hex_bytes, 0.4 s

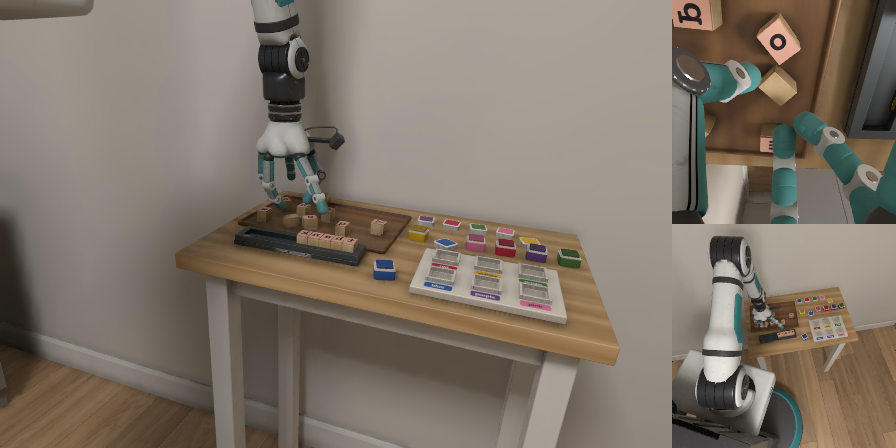R -82 269 828, 3 100 0, -95 3 -33, 31, tips 0 -39 146, 112 -36 129, 9 13 146, -9 13 147, -112 -36 129. Base. Camera 328, 2 36 93, 100 -4 0

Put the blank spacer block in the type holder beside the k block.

8198188007FD7EA65BCD6800800800800800800800800800800800800800800800800800800
